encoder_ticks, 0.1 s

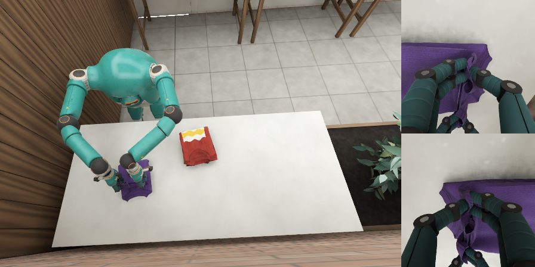R joints 126 28 -86 48 97 -81 -143, 676 -3 872, 16 3 -99, -97 -18 -17, 0, tips 0 -7 143, 12 8 145, -12 9 145. L joints 124 48 -87 70 94 -80 -121, 663 123 874, 18 2 -98, 97 18 18, 0, tips 0 7 143, 12 -8 145, -12 -7 145. Torso joints 356. Base. Camera 915 465 1963, -43 -2 -90, 4 100 -4
3485,2367,1072,2597,3150,1124,424,0,0,-7,143,12,8,145,-12,9,145,3460,2598,1059,2846,3122,1135,676,0,0,7,143,12,-8,145,-12,-7,145,356,0,0,2048

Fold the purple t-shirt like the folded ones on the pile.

3473,2352,1071,2573,3144,1135,412,0,0,0,140,12,2,143,-12,1,142,3456,2588,1039,2828,3128,1156,666,0,0,0,140,12,-1,142,-12,-1,143,356,0,0,2048
